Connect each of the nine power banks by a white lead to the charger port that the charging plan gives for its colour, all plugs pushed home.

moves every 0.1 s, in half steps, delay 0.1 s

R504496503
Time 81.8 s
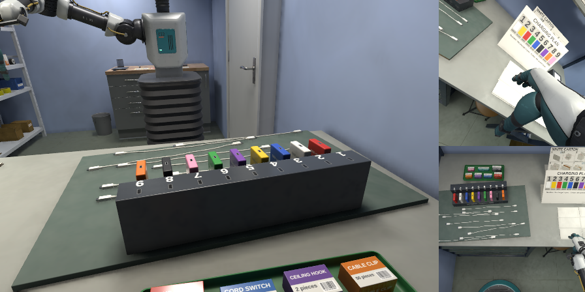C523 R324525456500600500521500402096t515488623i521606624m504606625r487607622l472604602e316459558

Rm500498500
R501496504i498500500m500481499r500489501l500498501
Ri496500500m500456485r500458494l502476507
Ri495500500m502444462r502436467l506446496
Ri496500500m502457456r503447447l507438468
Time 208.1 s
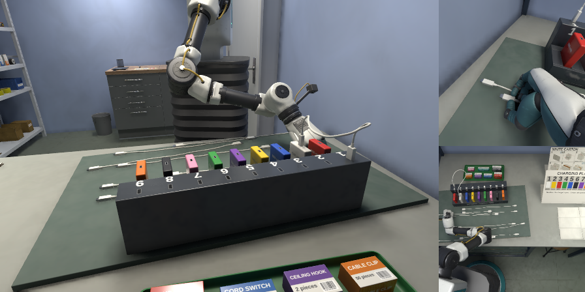C523 R572584429545589510521501402001t518534606i518558608m506543573r490540565l479539559e467527466

Rm500500497r500500497
Rm500500497r500500497l501501497
Rm500500497r500500497
Rm500500497r500500497l500500498
Rm500500497r500500497l500500498
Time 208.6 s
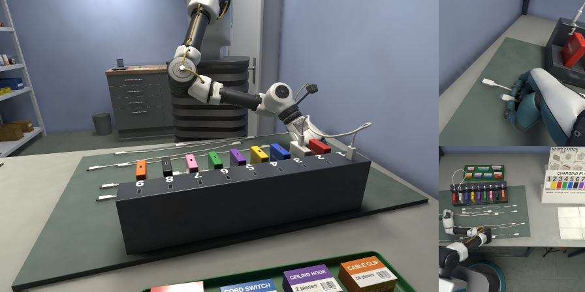C523 R572584429545589510521501402001t518535606i519557608m506543567r490540560l479539554e467527466

hold
Rm500500497r500501497l500501498
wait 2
R502492500m500501498r499501499l500501499
R502488500
R502484502
R502482502m500501499r500502499l500501499
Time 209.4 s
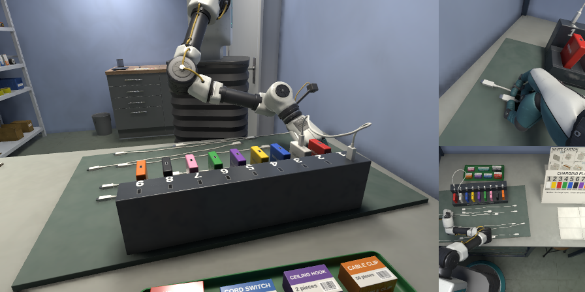C523 R572583429545588510521501402001t518535606i519557608m506544563r490541557l478541552e467526464

R502486502
hold
hold
Rt500510495i501489494m500500501
Rt502518490i503483489r500499501l501499501
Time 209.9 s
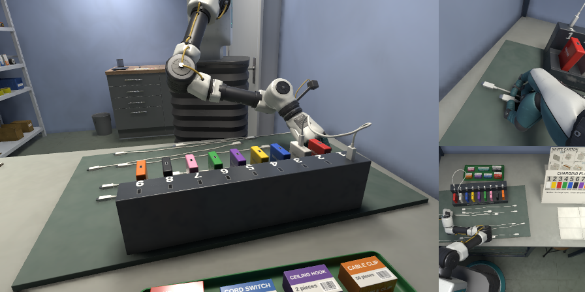C523 R572581429545589510521501402001t518535606i519557608m506545563r490543556l478542551e466525463

Rt503523485i505478484
Rt503524484i505478483
Ri505477482r500501499l500500499
Rt503523485i505478484m500500499l500501499
Rt502519488i504482487m500500498
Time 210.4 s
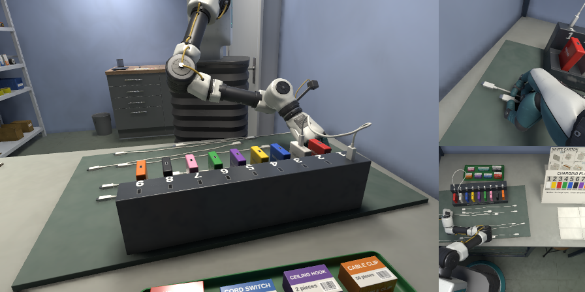C523 R572581429545589510521501402001t518535607i519557609m506545563r490543556l478541551e466525463

R502502502t501514492i502486491r499501498l500501499
R502510502t501512493i502488492
R500514502r500500499
R500512502m500500501
R502508502t501506497i495493496
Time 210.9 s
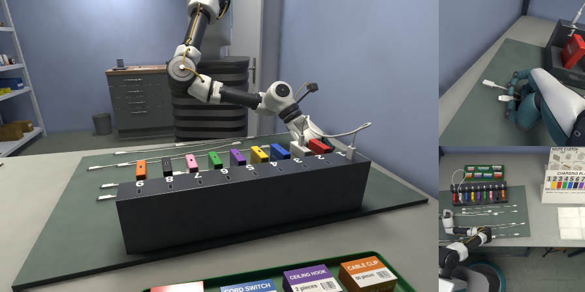C523 R572584429546588510521501402000t516535607i527555608m506545562r490543555l478542550e467527465

Rt502500500i495500500m500500499
R500502500t502497500i496503500m500500499
Rt502495500i500505500
hold
Ri500504500m500500501r499500500l500500501
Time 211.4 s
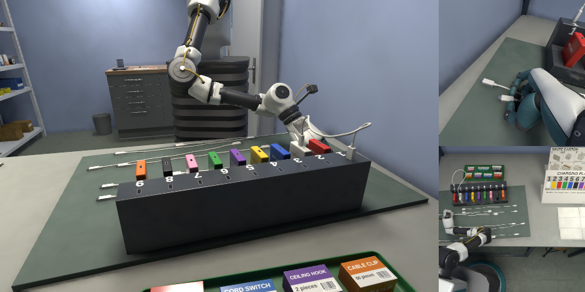C523 R572585429545589510521501402007t518531606i522560609m506545561r490543555l478542550e467527466

Rt500501500i499503500m500499504r500499502l500499501
hold
Ri498501500m500499505r500499504l501497503
Ri498500500m500500506r500499503l501499503
Ri498499499m500499507r500498506l501498506
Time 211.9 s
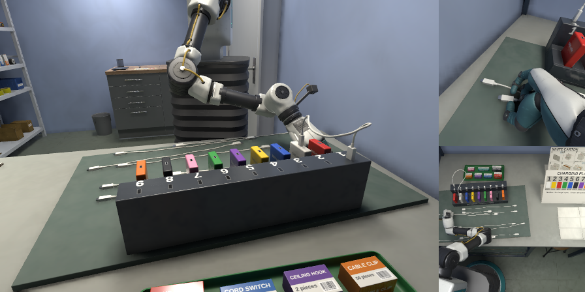C523 R572585429545589510521501402006t518532606i520563609m506544567r490542558l478540553e467527466

Ri498499499m500500506r500500504
Ri498499499m500500504r500499503l500500502
Rr500500502l500500502
R500496502i499500500r500500502
Ri499500500m500500501r500500502
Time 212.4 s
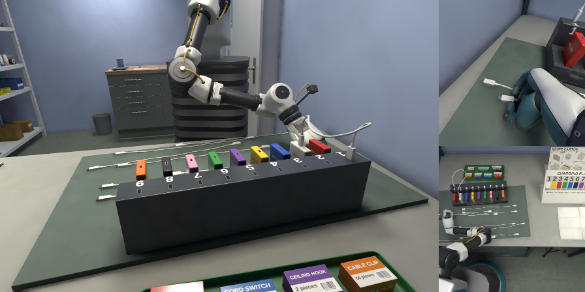C523 R572584429545588510521501402006t518532606i518562608m506544573r490541564l478539558e467527466

R502496502r500500502l501500502
R502496502
Ri500500501
Ri500500501
Ri500499500
Ri500500499
hold
hold
hold
R502500500
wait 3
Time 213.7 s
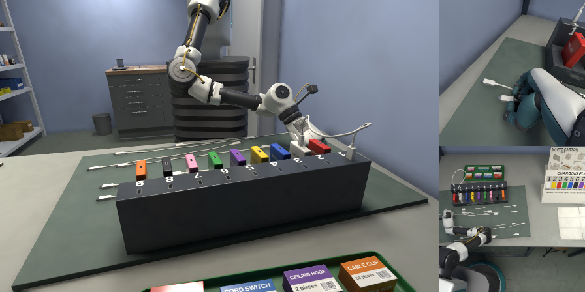C523 R572585429545589510521501402006t518532606i518562607m506544574r490541566l479539560e467527466

hold
Rt500505500i501496501
hold
Ri501495500
Rt500498500i500499499
Rt500501498i500496498m500500499l500500499
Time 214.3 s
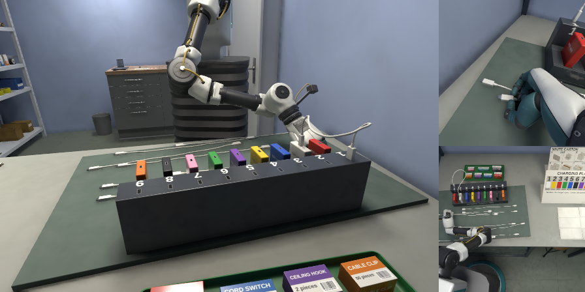C523 R572584429545588510521501402001t518535607i519560609m506544574r490541566l479539560e467527466

Rt501504497i501494497m500500497r500500497l500500497
Rt501507496i501492496
Rm500500497r500500497l501500497
Rt500507497m500500497r500500497l501501498
Rm500500497l501501498
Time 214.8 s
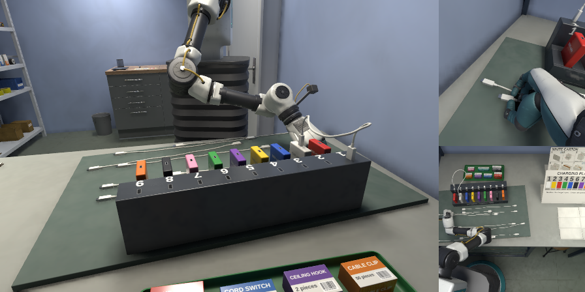C523 R572585429545589510521501402001t518535606i518558607m507544571r490541562l479539556e467527466

Rm500500497r500500497l500500498
Ri501492496m500500497r500500497l500500498
hold
Rm500500497r500501497l500501498
hold
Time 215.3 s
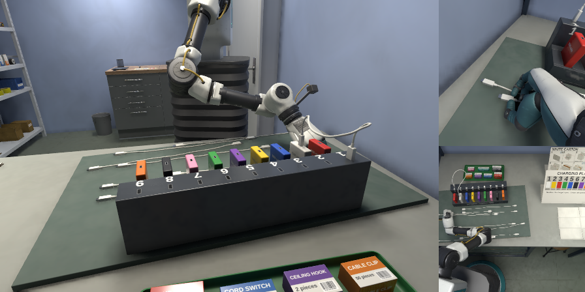C523 R572585429545588510521501402001t518535606i518558608m507544566r490541558l479540553e467527466

hold
R500494502t500508496m500501498r499501499l500501499
R500488502
R502484502
R502482502
R502486502
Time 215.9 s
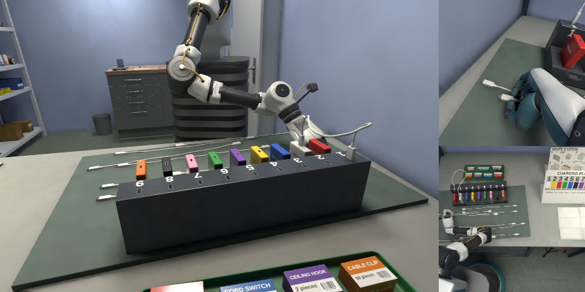C523 R572583429545588510521501402001t518535606i518558608m507545563r490542556l478542551e466526464

hold
hold
hold
Rt502514493i503487493m500500501r500501500
Rt503521487i505480487
Rt503523484i505478484
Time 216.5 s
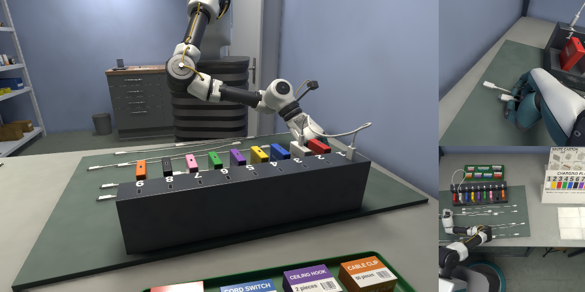C523 R572582429545589510521501402001t518535606i518558608m507545564r490542556l478542551e466525463

Rt503524484m500500499
hold
Ri505478483
Rt503524483r500500499
R502486500
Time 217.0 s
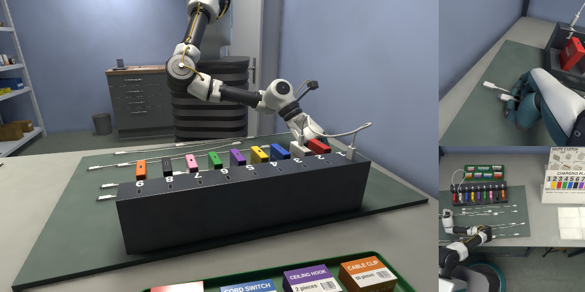C523 R572582429545589510521501402001t518535607i519558608m507545563r490543557l478542551e466525463

R500464498498500502500
R498448489492502509500
R495442473485504524500
R491442460479506535500
R486440455478506543500
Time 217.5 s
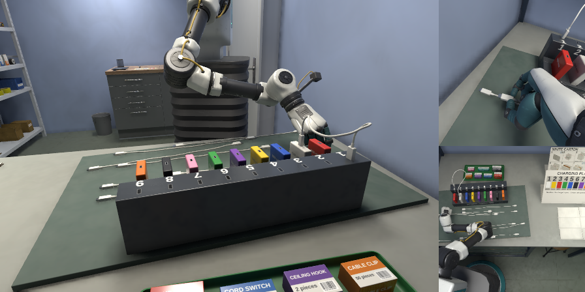C523 R570572425537593504519496402001t518535607i519558608m507545563r490543556l478542551e469518455

R479436457479508547500
R472430462481508549500
R463426471485508550500
R458422476488506551500
R455424469490506551500
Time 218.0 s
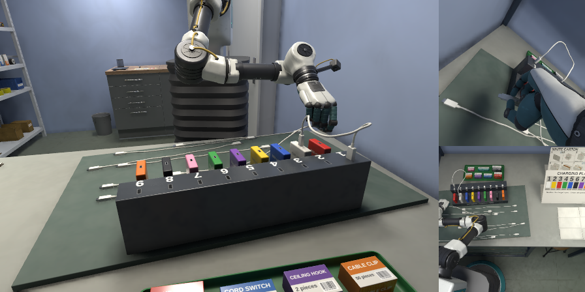C523 R562556414497599487517488402001t519535607i519558608m507545563r490543556l478542551e479513448

R456430453492504551500
R462444432495500546500
R468462413497496538500
R475484414497496528500
R485506436499496518500
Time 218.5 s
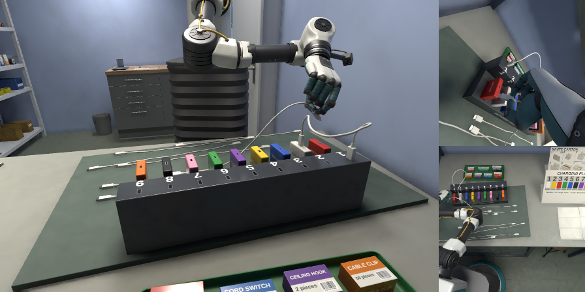C523 R550543398460590483521491403001t519535607i519558608m507545563r490543556l478542551e485504442

R494520464
R499522484
R501516494498500502500
R502508500
R502500502498500500500
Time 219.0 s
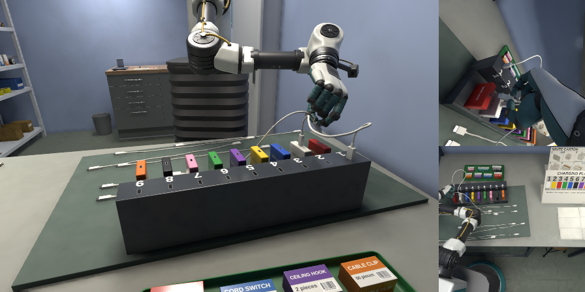C523 R549547390455587482522492403001t519535607i519558608m507545563r490543556l478542551e488510446

hold
hold
hold
hold
R499496504
hold
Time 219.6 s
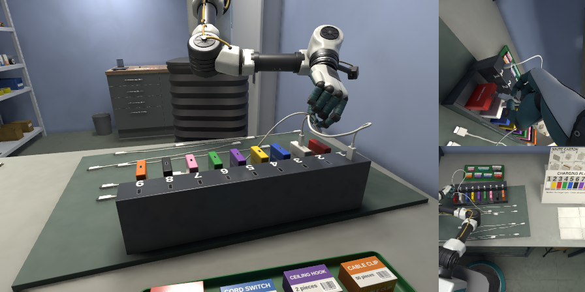C523 R549547390455587482522491403001t519535607i519558608m507545563r490543556l478542551e487510445

hold
hold
R500496500499500506500
R502498500495500513500
R508500501494500521500
R510500502493500527500
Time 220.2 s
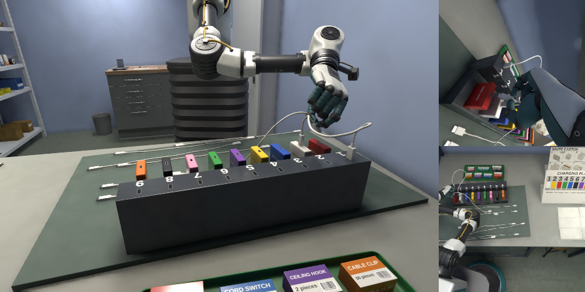C523 R549547390450584480523491403001t519535607i519558608m507545563r490543556l478542551e492516450

R512500502490500533500
R512500502489500537500
R511502504489498537500
R510502502489498537500
R508506501490500533500
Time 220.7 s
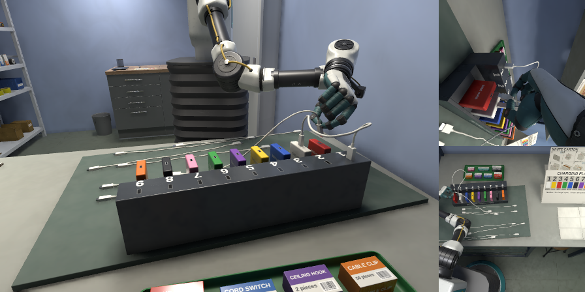C523 R551547390428565475526491404001t519535607i519558608m507545563r490543556l478542551e509526461

R507510503493500527500
R505512505494500519500
R503508505496498511500
R500504502
R498500502500500502500
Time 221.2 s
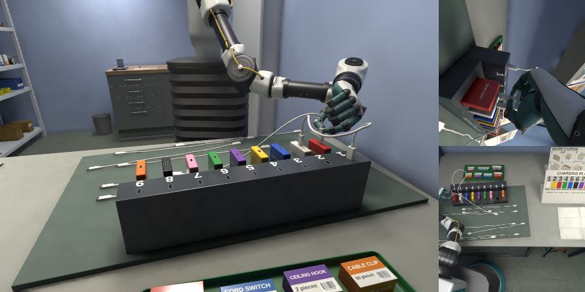C523 R553549390418549472528491404001t519535607i519558608m507545563r490543556l478542551e516527466

R498496502
hold
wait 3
R498496502
R496496501
hold
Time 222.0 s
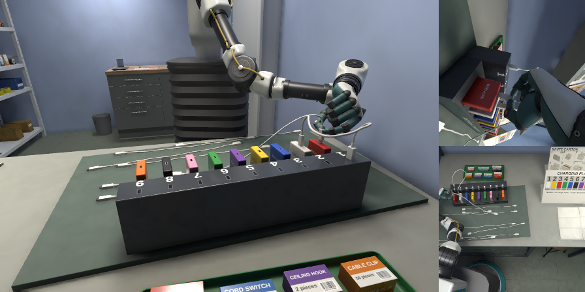C523 R552550390417549472528491404001t519535607i519558608m507545563r490543556l478542551e516527466

hold
R500496502
hold
R499494504502500500500
R501494504508500501500
R501494504510500502500
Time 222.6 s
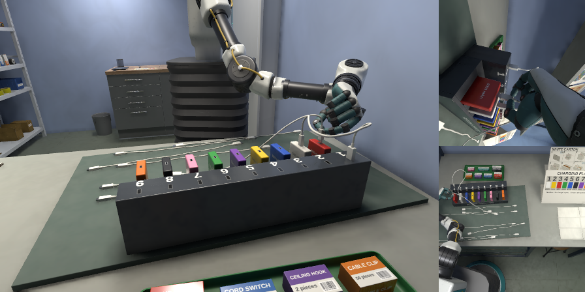C523 R552549390417549473528494404001t519535607i519558608m507545563r490543556l478542551e516527466

Rt501524482i505477483r500501500
R499496504502500500500
R499500504
hold
R498502502
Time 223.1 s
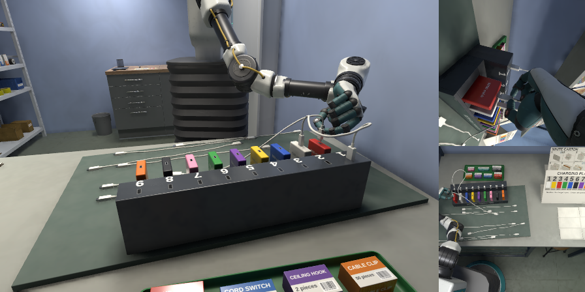C523 R552550390417549474528497404001t518536607i518558609m507545563r490543556l478542551e517526466

R498500502
R498500502
R500500502
hold
hold
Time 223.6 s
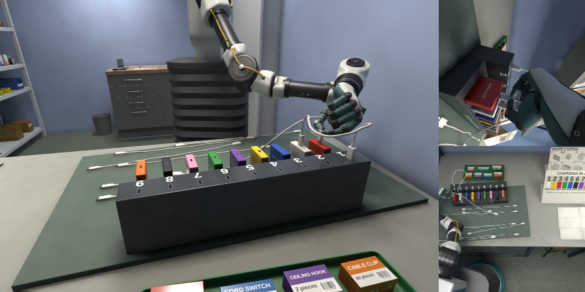C523 R552550390417549474528496404001t518536607i518558609m507545563r490543556l478542551e517526466

hold
hold
R497500504
hold
Rt504523484i505476481
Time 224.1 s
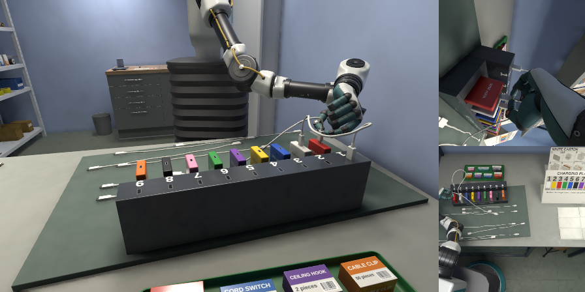C523 R552551390417549474528497404000t516537606i518558609m507545563r490543556l478542551e517527466

R500498502
R500500502
hold
hold
hold
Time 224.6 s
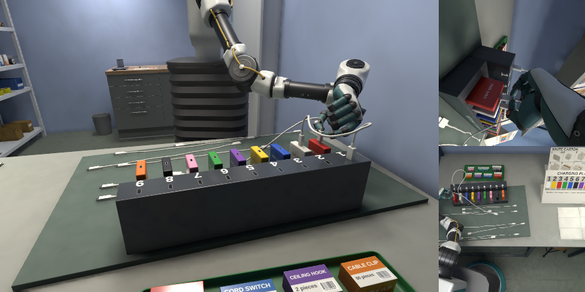C523 R552551390417549474528497404000t515537606i519558610m507545563r490543556l478542551e517527466

hold
hold
hold
hold
R498502502
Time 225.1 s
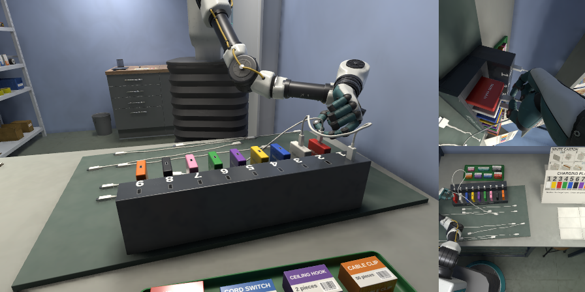C523 R552551390417549474528497404000t514537606i519558610m507545563r490543556l478542551e517527466

R498506502
Rt507522484i505476480
R499508504
hold
hold
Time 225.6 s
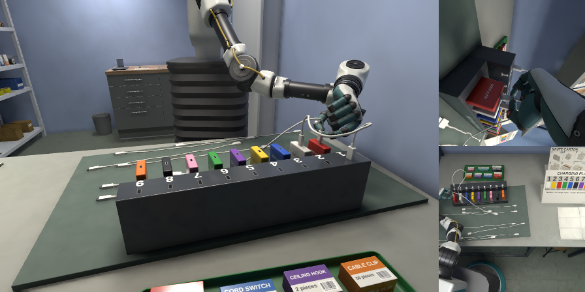C523 R553551390417549474528496404000t514537606i518559610m507545563r490543556l478542551e518527466

R498510502
hold
hold
R500498502t508522485
R497498504
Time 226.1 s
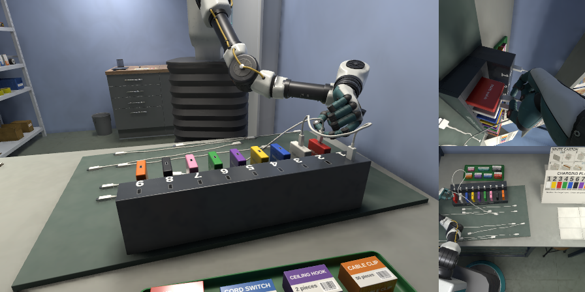C523 R553551390417550474528496404000t514537606i518558609m507545563r490543556l478542551e518526466

R497496504
R497492504
R499488504
R500484502
hold
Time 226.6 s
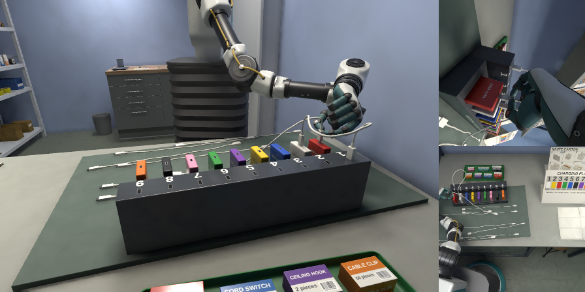C523 R553550390417549474528497404000t517536606i519558609m507545563r490543556l478542551e517527466

R498490502
hold
hold
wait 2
R497498504504500501500
R497498506508500501500
